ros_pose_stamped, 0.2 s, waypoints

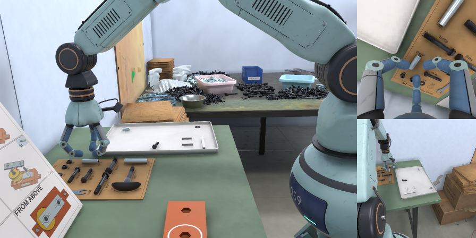R 540 -192 31, 0 1 -100, 19 98 1, 30, tips 0 -24 133, 20 11 133, -20 12 132. Base. Camera 416 561 351, -14 -94 -30, -99 16 -3
pose: {position: {x: 0.5400, y: -0.1921, z: 0.0315}, orientation: {x: 0.093, y: 0.996, z: 0.005, w: 0.000}}
gripper: {position: 0.0304}
thumb: {thumb_x: 0.0000, thumb_y: -0.0235, thumb_z: 0.1328}
index: {index_x: 0.0198, index_y: 0.0112, index_z: 0.1327}
middle: {middle_x: -0.0201, middle_y: 0.0118, middle_z: 0.1324}
base: {forward: 0.0000, left: 0.0000, turn_left: 0.000}

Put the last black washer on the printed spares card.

pose: {position: {x: 0.5140, y: -0.2094, z: 0.0445}, orientation: {x: 0.128, y: 0.992, z: 0.011, w: -0.001}}
gripper: {position: 0.0302}
thumb: {thumb_x: 0.0000, thumb_y: -0.0234, thumb_z: 0.1328}
index: {index_x: 0.0199, index_y: 0.0113, index_z: 0.1328}
middle: {middle_x: -0.0199, middle_y: 0.0120, middle_z: 0.1326}
